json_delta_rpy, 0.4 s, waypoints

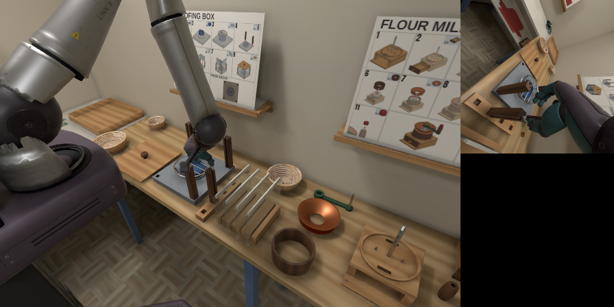R 428 -23 215, 43 0 -90, 1 100 0, 34, tips 15 22 124, 23 71 125, 6 72 125, -10 40 66, -21 39 60. Base. Camera -16 -493 702, 63 51 -59, 59 -80 -6

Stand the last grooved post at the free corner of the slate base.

{"arm": {"position": {"x": 3.6, "y": -10.5, "z": -14.7}, "rotation": {"roll": -0.2, "pitch": 0.2, "yaw": -0.6}, "thumb": {"thumb_x": 0.2, "thumb_y": -0.1, "thumb_z": 0.0}, "index": {"index_x": -0.5, "index_y": -0.3, "index_z": 0.0}, "middle": {"middle_x": 0.0, "middle_y": 0.1, "middle_z": 0.0}, "little": {"little_x": 0.3, "little_y": 0.0, "little_z": 0.1}}, "base": {"forward": 0.0, "left": -0.1, "turn_left": 0.0}}
